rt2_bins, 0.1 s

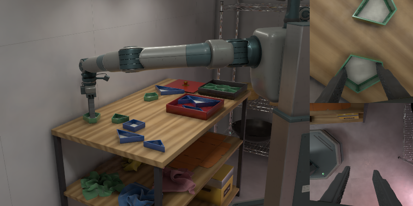R 421 -318 228, 0 0 -100, 55 -84 0, 52. L 388 834 23, -1 0 -100, -100 -2 1, 67. Base. Camera -1235 878 637, 92 -21 -33, -22 -97 -1

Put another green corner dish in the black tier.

0 128 128 128 128 128 128 151 130 124 142 128 128 128 106 128 128 128
